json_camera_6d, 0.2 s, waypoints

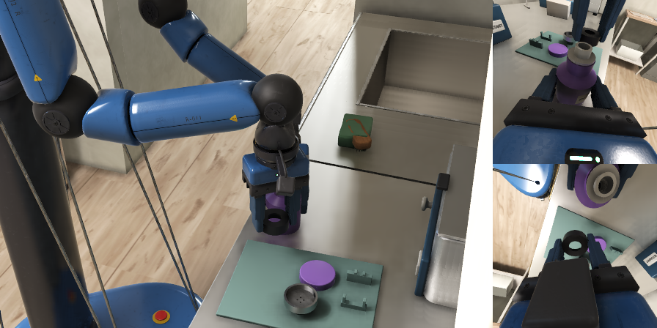R 46 89 1085, 1 81 58, 95 -18 24, 47. L 66 72 1189, -3 81 -59, -100 -1 3, 63. Base. Camera 799, -1 -81 -58
{"right": {"position": [0.046, 0.089, 1.085], "rotation": [-0.303, -0.550, 0.778, 0.953, -0.182, 0.242], "gripper": 0.047}, "left": {"position": [0.066, 0.072, 1.189], "rotation": [-0.016, -0.592, -0.806, -1.000, -0.012, 0.028], "gripper": 0.063}, "base": [0.000, 0.000, 0.000]}

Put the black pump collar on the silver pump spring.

{"right": {"position": [0.053, 0.056, 1.096], "rotation": [-0.437, -0.520, 0.734, 0.900, -0.256, 0.354], "gripper": 0.037}, "left": {"position": [0.066, 0.074, 1.191], "rotation": [-0.017, -0.590, -0.807, -1.000, -0.011, 0.029], "gripper": 0.057}, "base": [0.000, 0.000, 0.000]}
